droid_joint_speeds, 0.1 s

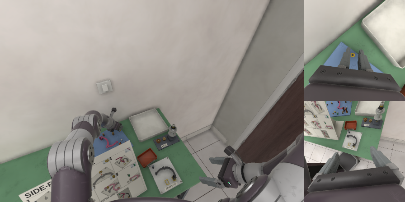R joints 53 5 37 132 63 44 15, 266 -233 256, 36 55 -75, 79 -61 -7, 94. L joints 11 62 40 41 56 20 94, 630 234 50, 45 -21 -87, -41 -91 0, 25. Torso joints 813. Base. Camera 24 0 892, 72 1 -70, 1 -100 0

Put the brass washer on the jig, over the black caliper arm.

[0.01, 0.00, 0.00, 0.00, 0.00, 0.00, 0.00, 0.00, 0.02, 0.17, 0.14, -0.28, 0.23, -0.03, -0.26, 0.73, 0.000, 0.000, 0.000, 0.00]
